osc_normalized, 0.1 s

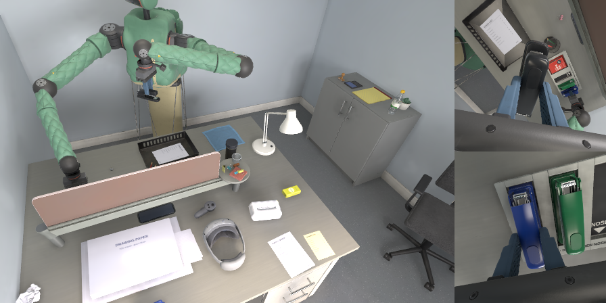R 947 -159 65, 9 5 -99, -51 86 0, 27. L 652 190 592, 0 0 -100, 98 -20 0, 27. Base. Camera 1841 676 1345, -74 -4 -68, -12 99 7

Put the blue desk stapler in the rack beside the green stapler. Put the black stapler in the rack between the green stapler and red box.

[0.002, -0.002, -0.008, -0.008, 0.021, 0.000, 0.68, -0.001, -0.003, 0.001, 0.000, 0.000, 0.000, 0.67, 0.000, 0.000, 0.000]
